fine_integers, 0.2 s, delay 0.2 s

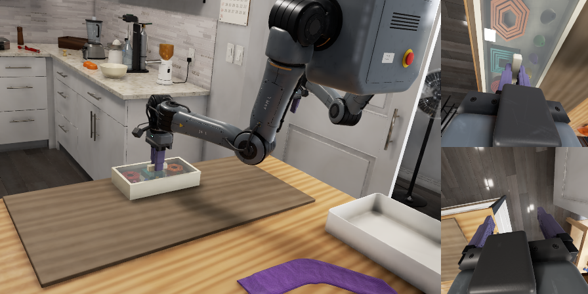R 567 -378 184, 20 -5 -98, 0 -100 5, 94. L 453 352 81, 0 0 -100, -100 2 0, 15. Base. Camera -602 975 608, 72 -61 -34, -61 -78 11
56731,-37793,18430,30791,13,3124,9400,45281,35176,8067,-21979,22398,38,1535,0,0,0

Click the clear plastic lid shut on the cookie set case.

56735,-37791,18420,30792,13,3124,9400,45277,35176,8067,-21975,22396,38,4436,-10,4,0
